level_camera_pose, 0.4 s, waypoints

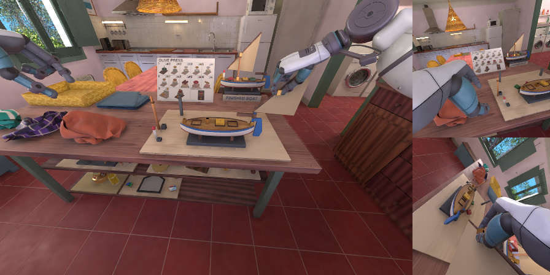R 287 179 536, 0 91 41, -99 -7 15, 1, tips 21 44 153, 24 75 155, 9 56 79. L -400 109 383, 46 86 22, 0 25 -97, 31, tips 22 -23 153, 22 -93 154, 8 -54 93. Base. Camera 411, 0 61 80, 100 0 0
R572545384500591541401493515001t500500500i500500500m500500500 L400527346546586522500525403031t500500500i500500500m500500500 B500500500

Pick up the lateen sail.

R572545384500591541401493515000t500507498i500494498 L402528345546586521498525403031
